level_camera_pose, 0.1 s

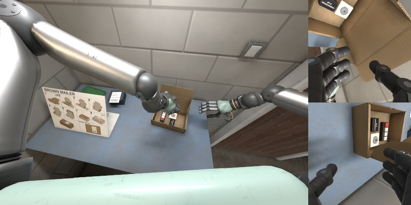R 330 563 354, -64 75 15, -73 -66 17, 77, tips 0 -48 145, 23 47 147, 0 47 147, -23 47 147. L 99 442 343, 44 72 54, -34 -43 84, 31, tips 0 26 145, 23 -24 147, 0 -24 147, -23 -24 147. Base. Head -3 52. Camera 706, 0 79 61, 100 0 0
R583641339436575515427434517077t500500500i500500500m500500500r500500500 L525610336544572554466457584031t500500500i500500500m500500500r500500500 B500500500 E500500

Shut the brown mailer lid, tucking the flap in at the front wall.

R581644349425564517438423515081t500498500i500502500m500502500r500502500 L528608337551569552480451585031 E499499
